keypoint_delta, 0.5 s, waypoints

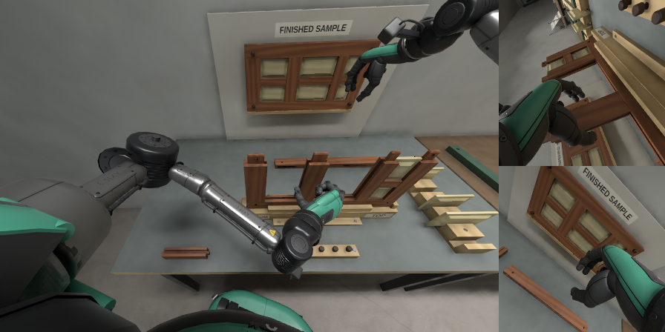R 297 204 478, -4 99 16, -17 -17 97, 34, tips 15 23 124, 23 71 126, 6 71 125, -10 40 66, -22 39 60. L 166 386 271, -1 32 95, -100 3 -2, 69, tips 15 -5 124, 24 -89 125, 6 -89 125, -10 -40 66, -22 -39 60. Base. Head 18 41. Camera 1325, -2 72 69, 100 3 0

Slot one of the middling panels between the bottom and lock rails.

R585561458500499491504504492t500500500i500500500m500500500r500500500l500500500 L546433453497524491505515495t500500500i500500500r500500500l500500500 B500500500 E499500
